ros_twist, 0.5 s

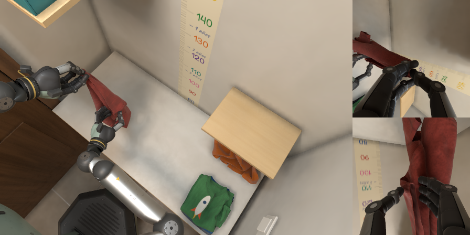R 601 50 298, 88 34 -34, -36 93 0, 31, tips 0 -25 145, 23 24 147, 0 24 147, -23 23 146. L 601 100 560, 81 -8 -59, 59 -5 81, 0, tips 0 5 145, 23 6 143, 0 -12 150, -23 5 143. Base. Camera 450 -357 1176, 30 19 -94, 55 -83 1

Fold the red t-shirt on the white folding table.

right_twist: {linear: {x: 0.006, y: 0.000, z: 0.009}, angular: {x: 0.00, y: 0.00, z: 0.00}}
right_gripper: {position: 0.024}
right_thumb: {thumb_x: 0.000, thumb_y: 0.012, thumb_z: -0.004}
right_index: {index_x: 0.000, index_y: -0.006, index_z: -0.002}
right_middle: {middle_x: 0.000, middle_y: -0.008, middle_z: -0.002}
right_ring: {ring_x: 0.000, ring_y: -0.006, ring_z: -0.002}
left_twist: {linear: {x: 0.000, y: 0.000, z: 0.000}, angular: {x: 0.00, y: 0.00, z: 0.00}}
left_gripper: {position: 0.000}
left_thumb: {thumb_x: 0.000, thumb_y: 0.000, thumb_z: 0.000}
left_index: {index_x: 0.000, index_y: 0.000, index_z: 0.000}
left_middle: {middle_x: 0.000, middle_y: 0.000, middle_z: 0.000}
left_ring: {ring_x: 0.000, ring_y: 0.000, ring_z: 0.000}
cmd_vel: {linear: {x: 0.000, y: 0.000}, angular: {z: 0.000}}
